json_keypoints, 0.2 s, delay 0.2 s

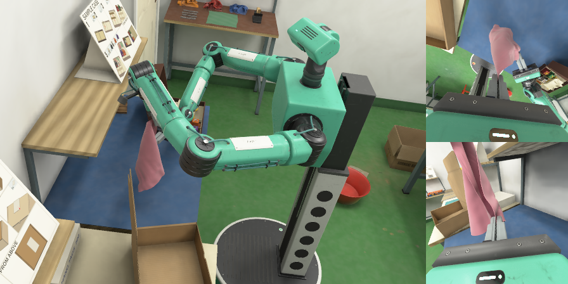R 613 57 970, 46 87 -14, 88 -47 1, 2. L 591 138 1137, -25 -11 -96, 38 -92 0, 2. Base. Camera 417 1350 2007, -3 -79 -61, -99 -6 13
{"right": {"points": [557.4, -47.6, 987.1, 603.3, 62.5, 969.8, 622.6, 52.3, 970.1]}, "left": {"points": [621.0, 151.2, 1252.5, 595.4, 128.4, 1137.0, 587.0, 148.5, 1136.9]}, "base": [0.0, 0.0, 0.000]}

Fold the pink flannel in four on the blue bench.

{"right": {"points": [545.1, -61.4, 992.8, 592.0, 48.0, 973.8, 612.1, 37.1, 974.2]}, "left": {"points": [618.7, 149.9, 1245.8, 586.8, 133.9, 1130.7, 583.3, 156.5, 1130.8]}}
